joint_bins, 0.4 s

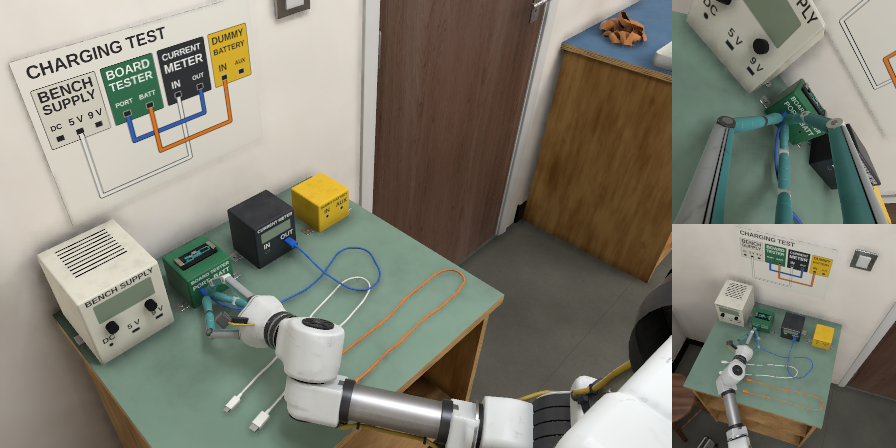R joints 13 3 -38 85 -45 -38 128, 710 5 842, 94 9 -33, 21 -91 35, 3, tips 0 -10 199, 5 3 198, -8 4 198. Torso joints 387. Camera 13 280 1593, 60 -49 -64, -64 -77 -1

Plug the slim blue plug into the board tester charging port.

123 129 128 135 127 126 126 46 128 119 129 135 132 129 121 133 129 128
